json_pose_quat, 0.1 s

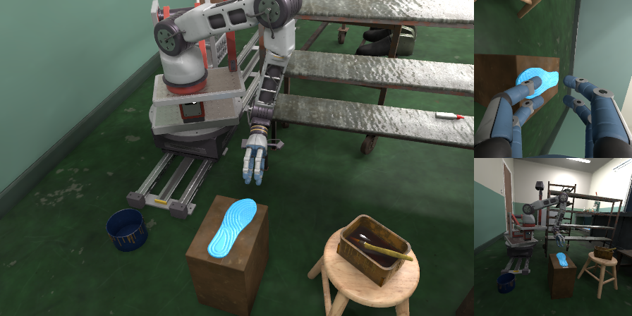R 721 190 399, 85 -28 -44, 42 -13 90, 33, tips 18 -25 147, 18 24 147, -18 25 147, -18 -24 147. Base. Camera 1564 101 1228, -75 4 -66, 11 99 -7
{"arm": {"position": [0.721, 0.190, 0.399], "rotation": [0.430, 0.685, 0.500, 0.309], "gripper": 0.033, "thumb": [0.018, -0.025, 0.147], "index": [0.018, 0.024, 0.147], "middle": [-0.018, 0.025, 0.147], "ring": [-0.018, -0.024, 0.147]}, "base": [0.000, 0.000, 0.000]}

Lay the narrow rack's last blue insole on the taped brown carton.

{"arm": {"position": [0.714, 0.198, 0.439], "rotation": [0.389, 0.709, 0.517, 0.279], "gripper": 0.037, "thumb": [0.018, -0.027, 0.147], "index": [0.018, 0.027, 0.147], "middle": [-0.018, 0.027, 0.147], "ring": [-0.018, -0.027, 0.147]}}
